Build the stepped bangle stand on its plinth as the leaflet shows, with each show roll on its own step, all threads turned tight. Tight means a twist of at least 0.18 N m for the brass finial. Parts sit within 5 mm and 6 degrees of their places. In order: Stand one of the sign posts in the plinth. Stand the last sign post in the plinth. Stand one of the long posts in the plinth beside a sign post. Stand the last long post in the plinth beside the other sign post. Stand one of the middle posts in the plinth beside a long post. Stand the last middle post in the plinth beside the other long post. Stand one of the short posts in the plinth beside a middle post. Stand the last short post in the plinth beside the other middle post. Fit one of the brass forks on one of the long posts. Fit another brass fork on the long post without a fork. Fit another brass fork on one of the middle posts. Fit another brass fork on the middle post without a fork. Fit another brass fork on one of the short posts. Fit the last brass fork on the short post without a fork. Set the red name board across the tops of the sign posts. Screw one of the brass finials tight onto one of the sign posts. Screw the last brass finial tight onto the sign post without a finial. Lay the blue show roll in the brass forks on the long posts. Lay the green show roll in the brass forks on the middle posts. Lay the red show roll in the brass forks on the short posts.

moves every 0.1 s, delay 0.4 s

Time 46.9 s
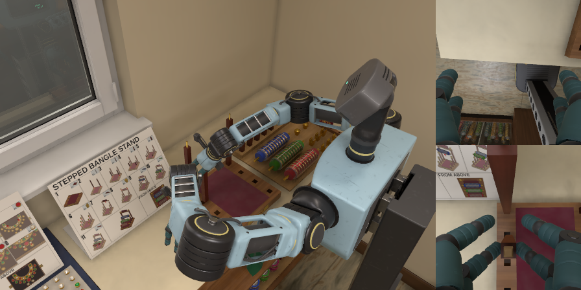C541 R483740491464587535569500572030t519477631i519523631m481515629r481485629e567690513 L476729417500600500565500576112t519566631i519434631m481434631r481566631e492645348

hold
R503499501
hold
hold
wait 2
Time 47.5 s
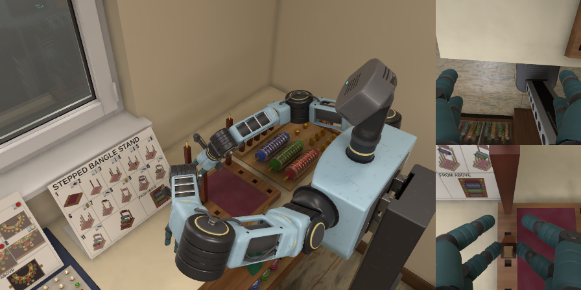C541 R482741491464587534569500572030t519477631i519523631m481515629r481485629e567690513 L476729417500600500565500576112t519566631i519434631m481434631r481566631e492645348

R500500501
R499501501
R498501501
R498502501
R497502501
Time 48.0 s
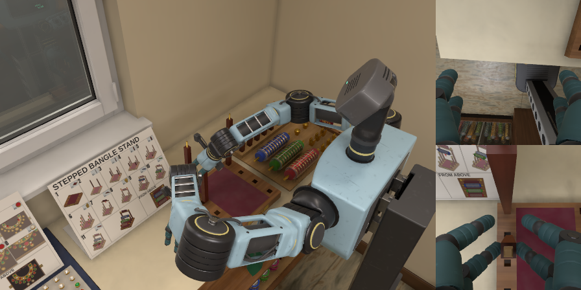C541 R483741491464587534569500572030t519477631i519523631m481515629r481485629e567690513 L476729417500600500565500576112t519566631i519434631m481434631r481566631e492645348

R498502500
R499502500
R500502500
R501504500
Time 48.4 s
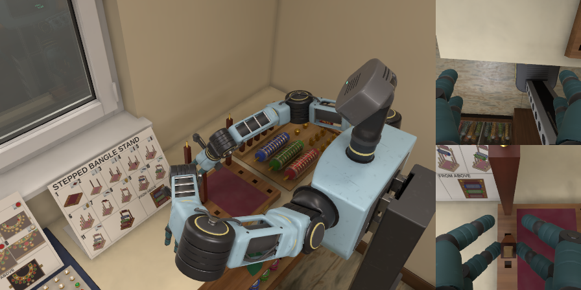C541 R482741492464587534569500572030t519477631i519523631m481515629r481485629e567690513 L476729417500600500565500576112t519566631i519434631m481434631r481566631e492645348

R501506500
R502509500
R502511501
R502513501
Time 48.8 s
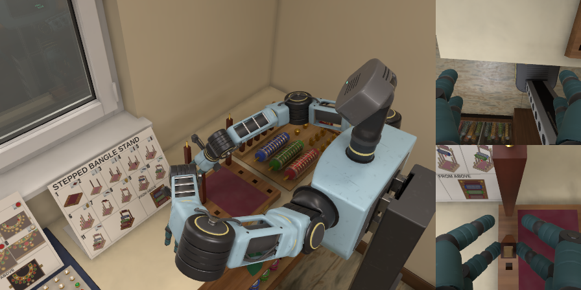C541 R481742492464587534569500572030t519477631i519523631m481515629r481485629e566690512 L476729417500600500565500576112t519566631i519434631m481434631r481566631e492645348

R502513501
R502509500
hold
hold
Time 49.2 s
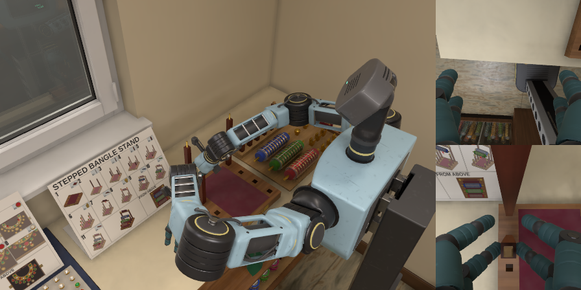C541 R480745492464587534569500572030t519477631i519523631m481515629r481485629e566692512 L476729417500600500565500576112t519566631i519434631m481434631r481566631e492645348

hold
Rm500507500r500493500
Rm500505499r500495499
Rm500505498r500495498
